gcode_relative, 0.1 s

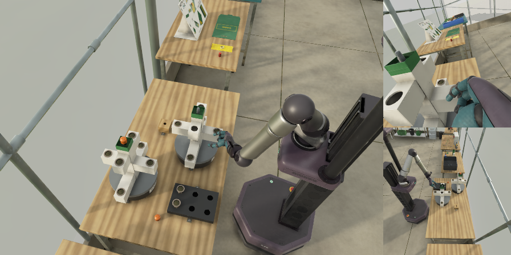R 468 135 279, 81 0 -59, 0 -100 0, 37, tips 15 11 124, 15 82 125, 6 44 74, -10 40 66, -21 39 60. Base. Camera 255 912 1359, 25 -58 -78, -91 -41 2

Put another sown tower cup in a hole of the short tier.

G91 G1 X0.0 Y0.0 Z0.0 A0.0 B0.0 C0.0 S37.3
M100 (base) 4.3 24.7 0.0
